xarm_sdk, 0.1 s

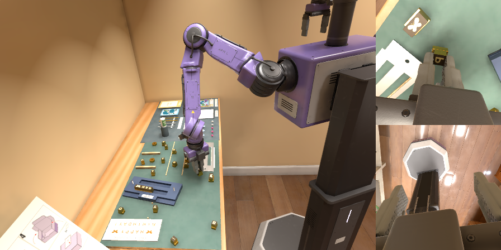R 376 -195 498, 0 0 -100, 0 -100 0, 94. L 144 500 67, 1 0 -100, -23 97 0, 15. Base. Camera -594 673 729, 85 -18 -50, -26 -96 -11
right.set_servo_cartesian([376.4, -195.0, 498.2, -180.0, 0.0, 0.1])
right.set_gripper_position(850)
left.set_servo_cartesian([143.6, 500.0, 66.7, -179.8, 0.3, -167.0])
left.set_gripper_position(136)
base.move(0.0, 0.0, 0.0)

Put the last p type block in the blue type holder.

right.set_servo_cartesian([376.1, -195.8, 498.2, -179.9, 0.0, 0.0])
left.set_servo_cartesian([141.2, 520.4, 85.6, -179.8, 0.3, -181.5])
left.set_gripper_position(0)
